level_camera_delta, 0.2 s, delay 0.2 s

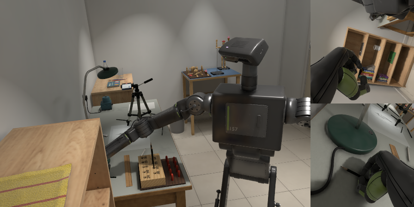R -383 841 1166, -17 98 8, 15 -5 99, 0, tips 18 36 106, 19 52 108, 7 44 64, -10 41 57, -21 41 51. L 601 427 693, -45 79 -41, 86 28 -42, 9, tips 18 -29 106, 18 -64 108, 7 -44 74, -10 -40 66, -21 -39 60. Base. Camera 837, -3 34 94, 100 8 0

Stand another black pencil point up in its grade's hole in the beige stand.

R501484498500500500501t501512494i502488493m500501499r499501499l500501500 L499500500500500500501t500500500i500500500m500500500r500500500l500500500 B500500500
